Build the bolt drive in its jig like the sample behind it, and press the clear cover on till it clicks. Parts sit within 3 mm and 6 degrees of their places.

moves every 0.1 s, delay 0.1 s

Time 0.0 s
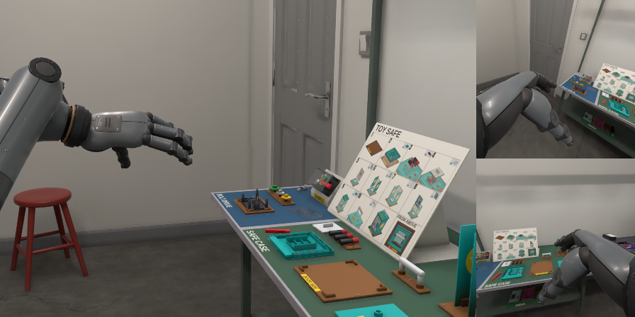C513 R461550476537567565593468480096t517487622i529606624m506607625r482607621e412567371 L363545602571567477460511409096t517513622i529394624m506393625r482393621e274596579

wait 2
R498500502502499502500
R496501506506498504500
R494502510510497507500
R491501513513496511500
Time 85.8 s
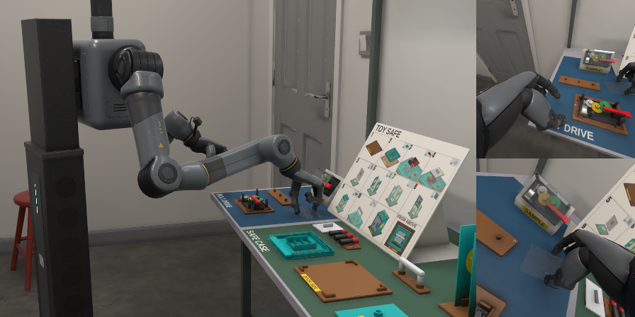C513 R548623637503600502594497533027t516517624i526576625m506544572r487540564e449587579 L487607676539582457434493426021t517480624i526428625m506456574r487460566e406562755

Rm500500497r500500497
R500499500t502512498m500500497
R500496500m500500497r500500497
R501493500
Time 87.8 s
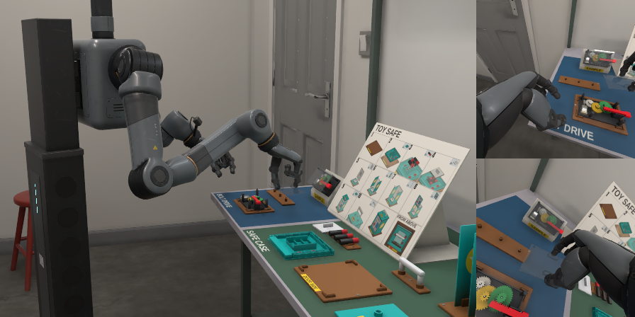C513 R529605644503600503598496519027t517517624i526576625m506545563r487542557e438589582 L487607676539582457434493426021t517480624i526428625m506456574r487460566e406562755

R456507519500507501500
R463510516500506501500
R476513511
R487513506500502500500
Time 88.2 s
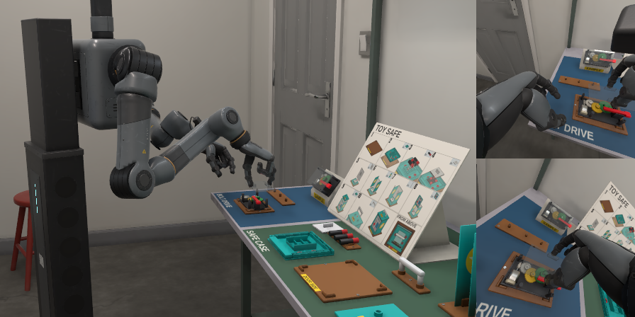C513 R511607652503600504600497509027t517517624i526576625m506545563r487542557e427590584 L487607676539582457434493426021t517480624i526428625m506456574r487460566e406562755

R495509502
hold
hold
hold
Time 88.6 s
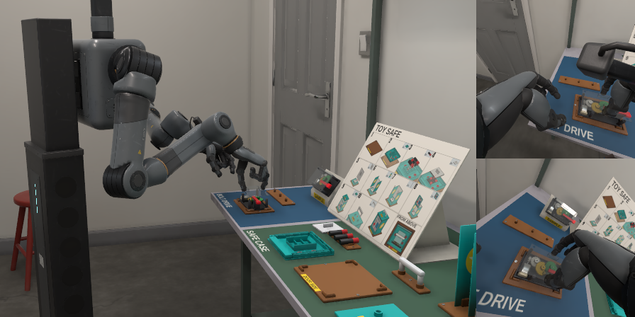C513 R510611653503600504600497507027t517517624i526576625m506545563r487542557e426590584 L487607676539582457434493426021t517480624i526428625m506456574r487460566e406562755

R500502500500499501500
R500505500
R501507500e502499496
R500507500
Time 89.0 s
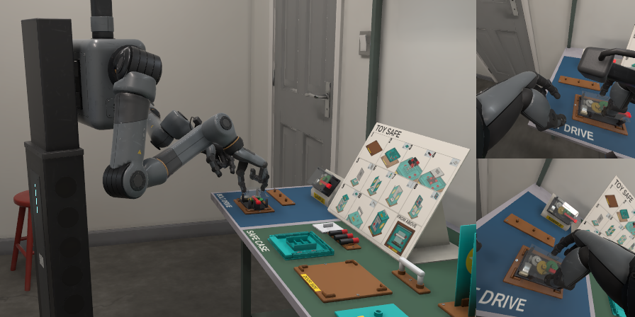C513 R510612653502600504600498508027t517517624i526576625m506545563r487542557e426589583 L487607676539582457434493426021t517480624i526428625m506456574r487460566e406562755

R500504500
hold
R500502500500500501500
hold
hold
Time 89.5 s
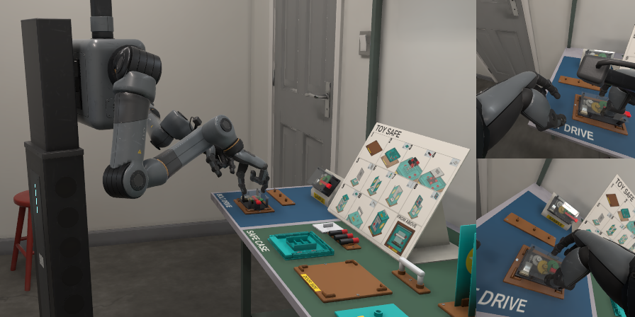C513 R510613653502600504600498508027t517517624i526576625m506545563r487542557e426589583 L487607676539582457434493426021t517480624i526428625m506456574r487460566e406562755

R500505500
R500507500
R499509500
R499512500
R499514500
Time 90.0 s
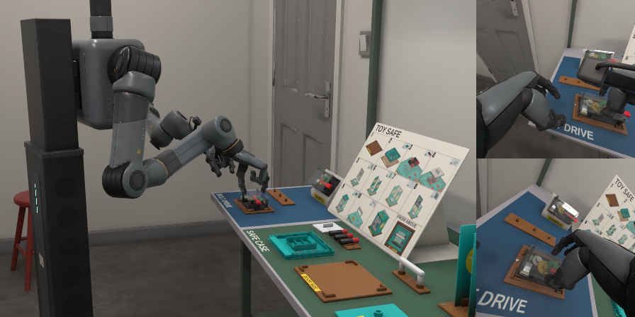C513 R510613653503600504600497508027t516517624i526575625m506545563r487542557e426589583 L487606676539581457433493426021t517480624i526428625m506456574r487460566e406562755

R500515500t501512498r500501500
R500515499
hold
hold
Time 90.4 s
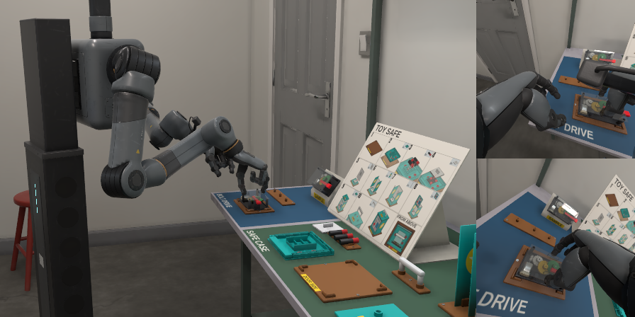C513 R510614653504600505600496508027t516516623i526575625m506545563r486543557e426589583 L486606676539581457433493426021t517480624i526428625m506456574r487460566e406562755

R499512499
R499508500
R500505500
R500502499
hold
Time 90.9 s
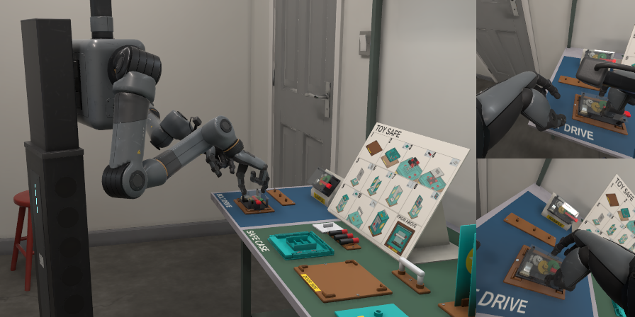C513 R510613653502600504600497508027t516517623i526575625m506545563r486543557e426589583 L487607676539581457434493426021t517480624i526428625m506456574r487460566e406562755

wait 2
Rt501506499i500494499
Rt500499500i500499500
Ri500501500
Rt500499500i500502500
Rt500498500i500503500
Rt500497500i500504500
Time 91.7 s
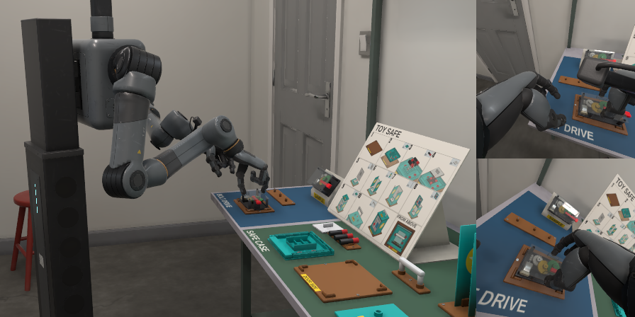C513 R510613653502600504600497508029t516515623i526576625m506545563r486543557e426589583 L487606676539581457434493426021t517480624i526428625m506456574r487460566e406562755

R500502500t500495500i500506500
Rt500495500
Rt500495500
Ri500500501
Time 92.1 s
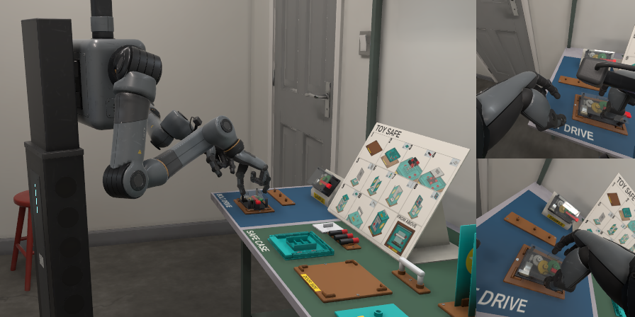C513 R510614653501600504600498508035t516512623i527582625m506545563r486543557e426589583 L487607676539582457434493426021t517480624i526428625m506456574r487460566e406562755

R499498500t500496500i500499500
R499493500
R500488500t500501500m500499502r500499502
R500486500t501502500m500500506r500498506
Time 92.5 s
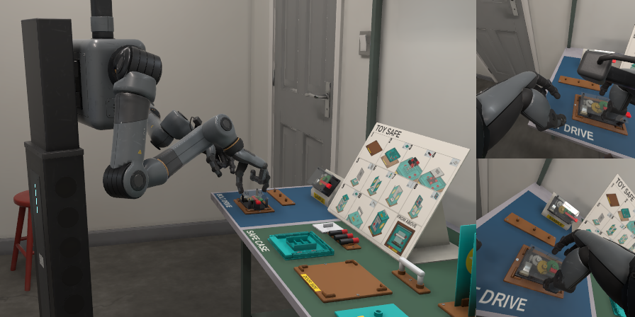C513 R509611653502600504600498508037t516508623i527581625m506545564r486543557e427590584 L487607676539582457433493426021t517480624i526428625m506456574r487460566e406562755

R500485500t501503500m500500506r500497507
R500485500m500500506r500498506
R500483500m500500505r500499504
R500478500m500499505r500500503
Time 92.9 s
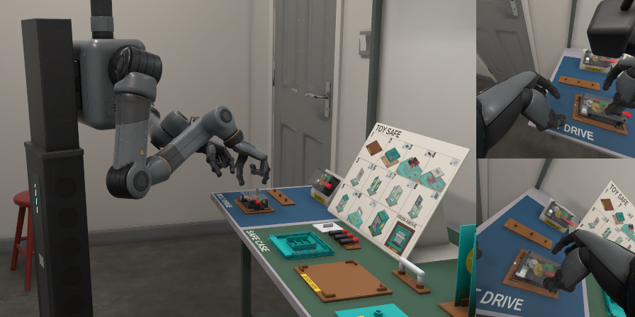C513 R509604652502600504600498508035t517511623i527581625m506544571r487540565e428590586 L487607676539582457434493426021t517480624i526428625m506456574r487460566e406562755

R500471500
R500465500e519504511
R500463500
R501465500
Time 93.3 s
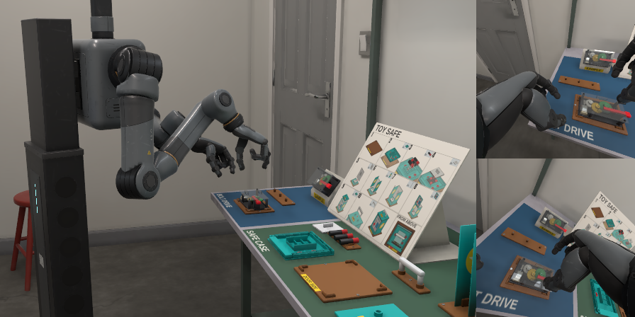C513 R509590652502600504600498509034t517511623i527581625m506543575r487540566e436592590 L487607676539582457434493426021t517480624i526428625m506456574r487460566e406562755

R501470500
R500477500e510503520
R500486500e501503520
R500494500e498502512
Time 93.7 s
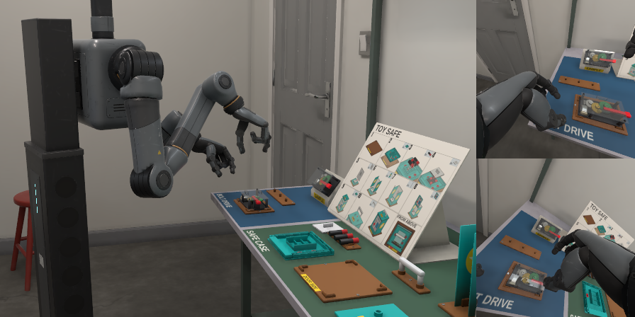C513 R509580652502600504600498509034t517511623i527581625m506543575r487540566e440593598 L487607676539582457434493426021t517480624i526428625m506456574r487460566e406562755

Re499501504
hold
hold
hold
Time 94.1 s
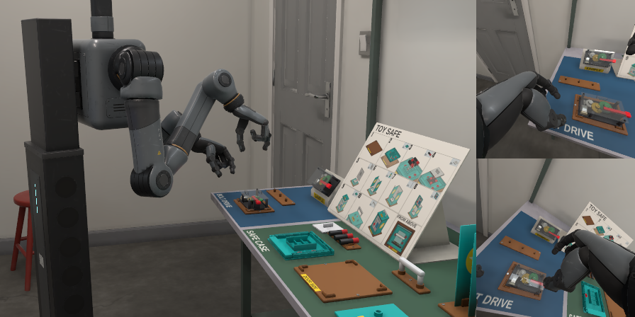C513 R510580652502600504600498509034t517511623i527581625m506543575r487540566e440593599 L487607676539582457434493426021t517480624i526428625m506456574r487460566e406562755

hold
hold
hold
hold
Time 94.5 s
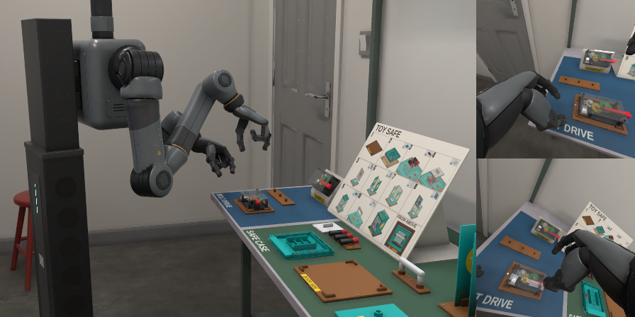C513 R509580652502600504600498509034t517511623i527581625m506543575r487540566e440593599 L487607676539582457434493426021t517480624i526428625m506456574r487460566e406562755

hold
hold
hold
hold
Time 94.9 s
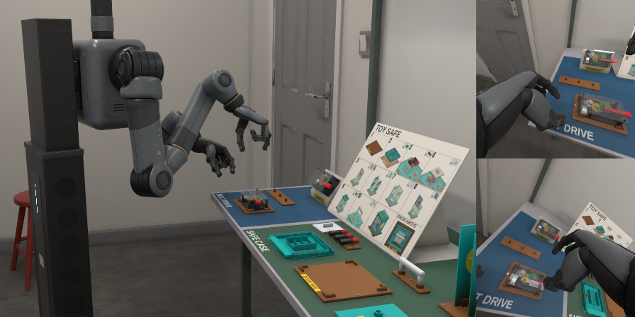C513 R509580652502600504600498509034t517511623i527581625m506543575r487540566e440593599 L487607676539582457434493426021t517480624i526428625m506456574r487460566e406562755

done
